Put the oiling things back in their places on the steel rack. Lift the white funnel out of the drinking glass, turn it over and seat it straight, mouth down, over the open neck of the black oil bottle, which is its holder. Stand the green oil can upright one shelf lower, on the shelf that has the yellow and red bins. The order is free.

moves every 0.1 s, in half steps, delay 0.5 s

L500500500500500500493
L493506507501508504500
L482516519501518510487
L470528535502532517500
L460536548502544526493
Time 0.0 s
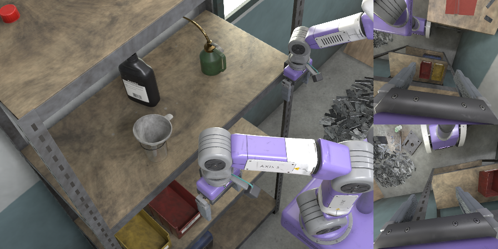C553 R559811507500600500429500430094e620720478 L491750372500600500429500430094e563714371

L454538553503548530500
L453538556503550533494
L453536559504550534500
L456532562505550536493
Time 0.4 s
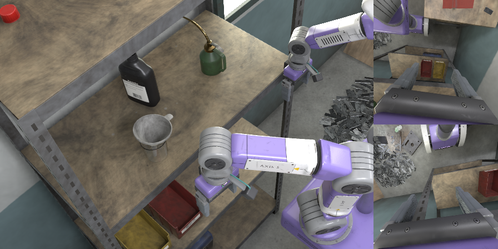C553 R559811507500600500429500430094e620720478 L486754378490600502418493444075e564714370

L457528563505548538500
L460526566507544540493e509506483
L464518571509540543500
L468510572511536547494
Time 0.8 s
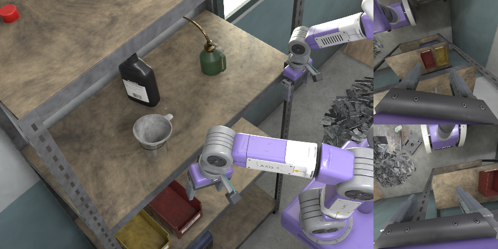C553 R559811506500600500429500430094e620720478 L478762389472595510407475472068e566715366

L475498574515528552500
L484486571519520553494
L491482573520518555500
L492484575516518556500
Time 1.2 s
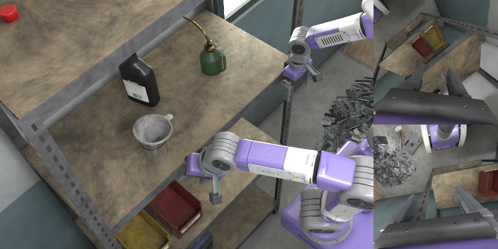C553 R559811507500600500429500430094e620720478 L469767403451583527414449501054e568717362

L492488575513520556500
L494494576510524556500
L495502575504526555500
L497508573502526555500
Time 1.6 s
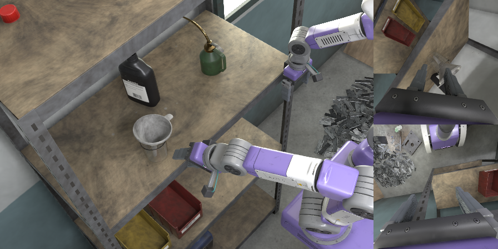C553 R559811506500600500429500430094e620720478 L465765422428550548446416507042e570718357

L498508564501522548500
L498508548500518535500
L499504528500512521500
L501502510
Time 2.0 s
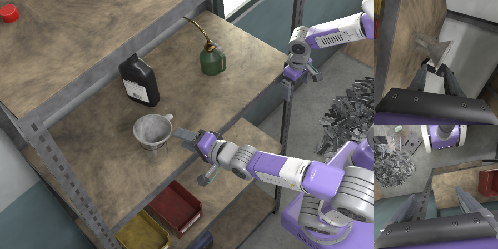C553 R559811506500600500429500430094e620720478 L463765438425516563486401509042e559717358

hold
hold
L497498503500500500494
L482498516
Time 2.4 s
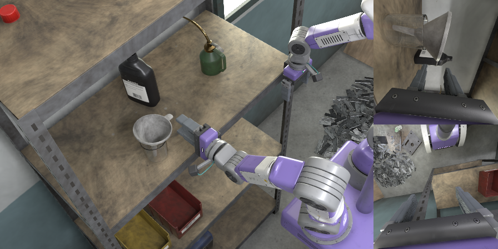C553 R559811507500600500429500430094e620720478 L463766447430500572509401509042e543717364

L467498532499498501489
L458500543
L458500543500498500495
L470500530
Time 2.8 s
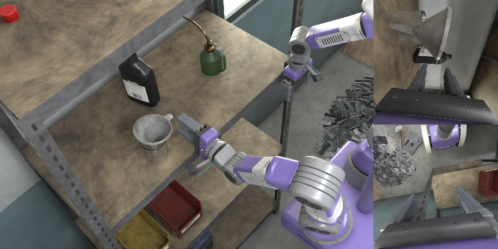C553 R559811507500600500429500430094e620720478 L463766447431500572510401509042e543717364

L485498516
L495498507
hold
hold
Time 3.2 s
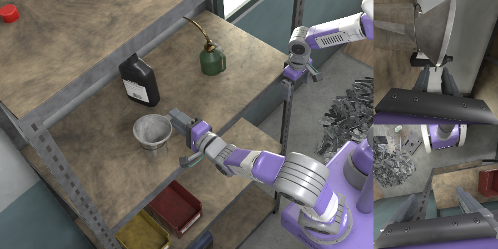C553 R559811507500600500429500430094e620720478 L455766455430500571510401509030e533719369

L500502500500500500470
hold
hold
hold
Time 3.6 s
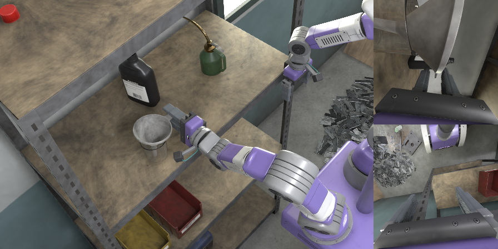C553 R559811506500600500429500430094e620720478 L453766458430500571510401509030e530719370

hold
hold
hold
hold
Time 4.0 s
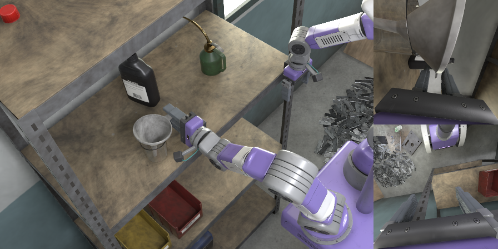C553 R559811506500600500429500430094e620720478 L453766458430500571510401509015e530719370

L499486499
L499470499
L499442499503500497500
L497414497506500495500
L497398497508500490500
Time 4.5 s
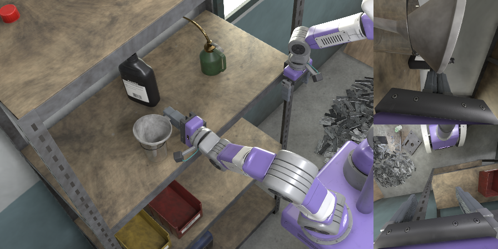C553 R559811507500600500429500430094e620720478 L453766458430500571510401509006e530719370

L496396496509500489500
L495412494509500492500
L496436496507500493500
L497466497
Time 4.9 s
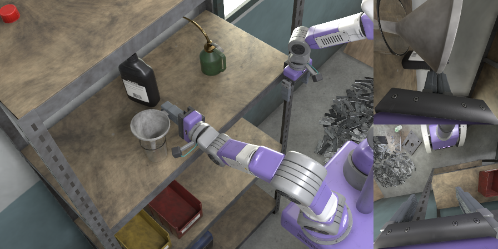C553 R559811507500600500429500430094e620720478 L452754457430499571508401507006e537718367

hold
hold
hold
L500484508516500491500
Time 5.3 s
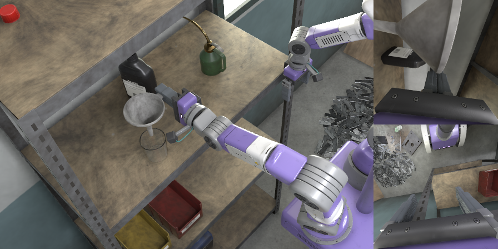C553 R559811506500600500429500430094e620720478 L451734456429500571500400500006e544717364

L501466518535498479500
L497450524552498468500
L495442524563498462500
L492440521568500459500
L488444514571504459500
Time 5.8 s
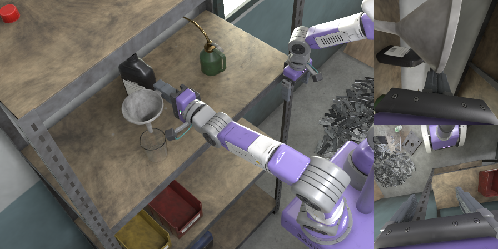C553 R559811506500600500429500430094e620720478 L451732457429498571497400495006e544717364

L484450506571506459500
L480458502568508459500
L476468500568510459500
L470476500570512458500
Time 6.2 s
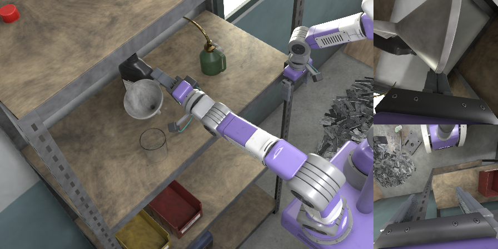C553 R559811507500600500429500430094e620720478 L450720462427487567472417453006e541717366

L465486500570512458500
L463496501569514457500
L459506505567514455500
L456514508566512454500
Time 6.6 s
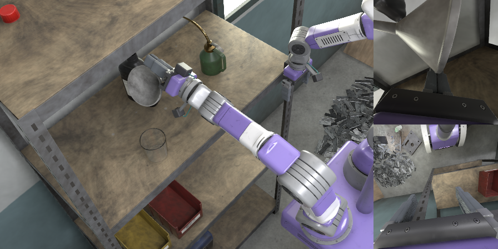C553 R559811507500600500429500430094e620720478 L446712463425477562451457424006e537717369

L453526516566510454500
L451536523566510451500
L449544530563508448500
L450550537561504448500
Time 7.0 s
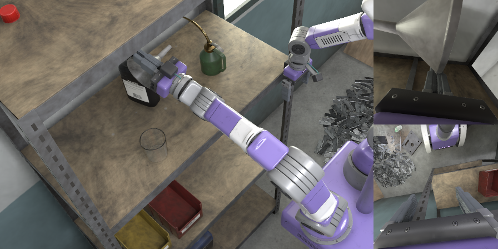C553 R559811507500600500429500430094e620720478 L439709463422472556438518423006e530719373

L454560547559498446500
L456564556556494446500
L463558555545494454500
L475544544531494466500
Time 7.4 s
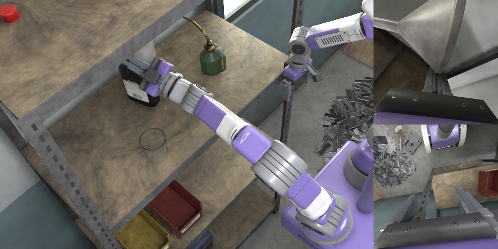C553 R559811507500600500429500430094e620720478 L428716467416476549451572451006e521722381

L489524524515496481500
L498506507505498493500
hold
hold
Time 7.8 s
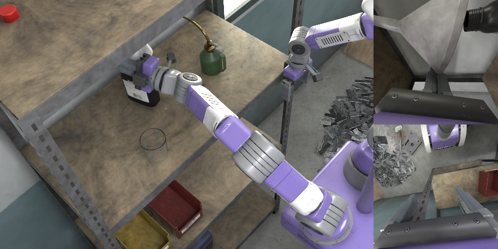C553 R559811507500600500429500430094e620720478 L418729478408492540487598489006e511729394

hold
hold
L500524497504500499500
L502550496506500497500
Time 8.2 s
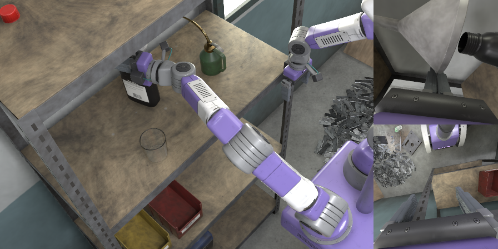C553 R559811506500600500429500430094e620720478 L415733482407500536499600499006e509731398

L500572497506500497500
L499578499506500497500
L500568500503500497500e479516498
L500550500
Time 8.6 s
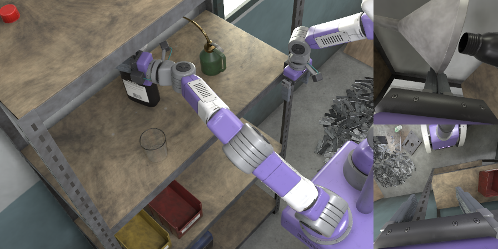C553 R559811507500600500429500430094e620720478 L415735482407499537500600500006e509731397

L499530499
L500516500
L500506500
hold
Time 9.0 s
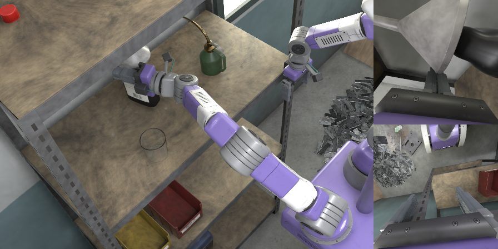C553 R559811507500600500429500430094e620720478 L415751482407500537501600504006e506734397

hold
hold
L500500500501500499522
hold
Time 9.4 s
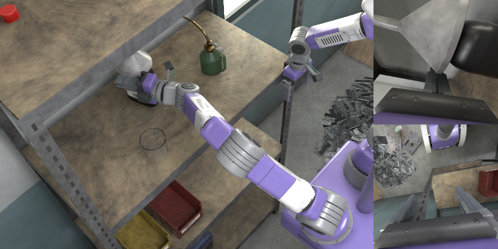C553 R559811507500600500429500430094e620720478 L415755482407500537502600504006e504735397

hold
hold
hold
hold
L504500499
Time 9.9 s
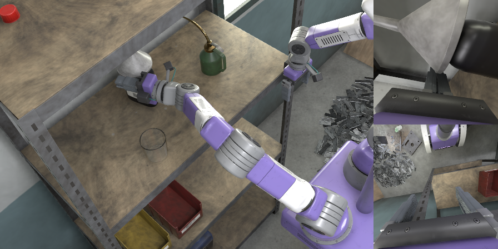C553 R559811507500600500429500430094e620720478 L415755482407500537502600504006e504735397

L510500493
L525500483
L542498472
L557492464
L566488459
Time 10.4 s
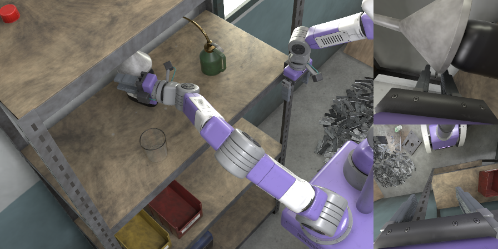C553 R559811507500600500429500430094e620720478 L415755482407500537502600505028e505735397

L558488463
L541490474
L522494485
L509498495
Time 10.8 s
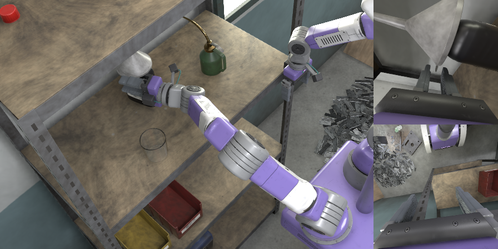C553 R559811507500600500429500430094e620720478 L422755477407500537502600505028e510730391

hold
hold
R494490478510490499500 L511494482498496504500
R486478458520478498500 L522486459500490508500
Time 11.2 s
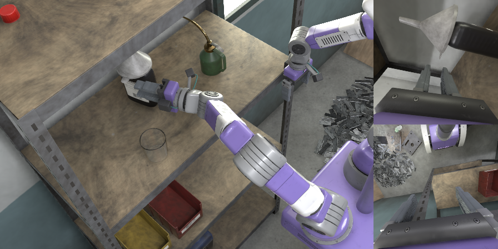C553 R559811506500600500429500430094e620720478 L433752470407500537502600505028e516724385

R481466450527466494500 L537478428501484513500
R480462451532456487500 L547472409501478518500
R479464465531452480500 L553472403500474521500
R480470483527450476500 L554474402500472521500
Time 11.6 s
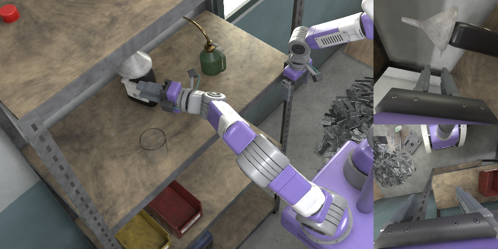C553 R558811505500600503431502427094e620719477 L435752469406499535501600504028e518724384

R482474498525450471500 L556476401500470524500
R484474504524452470500 L557478399502468526500
R487476509523454469500 L559480398501466528500
R488478516521454467500 L558484401501464528500
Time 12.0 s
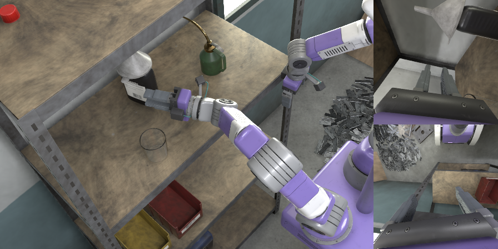C553 R554803495504597525458525413094e620717472 L445746450403487521488599504028e527719377

R489480521519454464500 L549488420500470524500
R489482524520454463500 L534492445501478518500
R488484525520454463500 L517496471501486510500
R487484528520456463500
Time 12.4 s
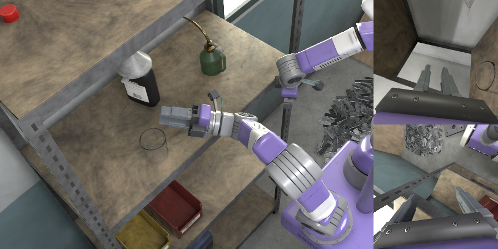C553 R551798495511589543494544410094e613717471 L456742431404471502471596500028e534717371

R486482529520456463500 L500500500
R485482528520456463500
R480482526520456463500
R476482524522456464500
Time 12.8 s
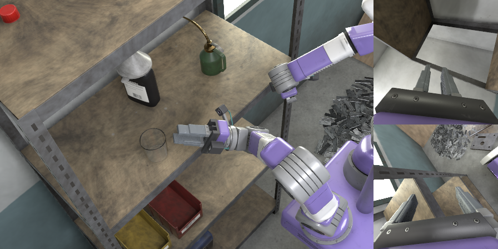C553 R548793500516578561538553424094e607718471 L465740416411457484457590494028e535717371

R471482524522454464500
R464484522521452467500
R454484518523452469500
R446482514524452470500
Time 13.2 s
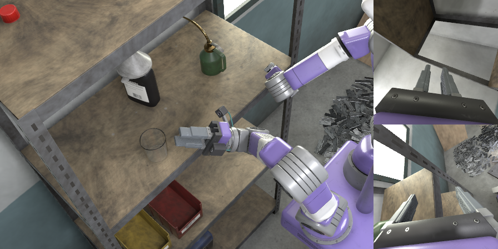C553 R545789506512563577574546451094e603719471 L465740415412456483457590493028e535717371

R430482509525450474500
R416482503524448478500
R397484491523448484500
R385486483523448490500
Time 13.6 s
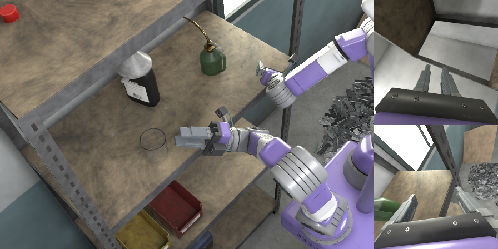C553 R538786511498548588595528487094e602719471 L465740415412456483457590493028e535717371

R396490478519458497500
R423492481511470501500
R459496488506484503500
R489498497
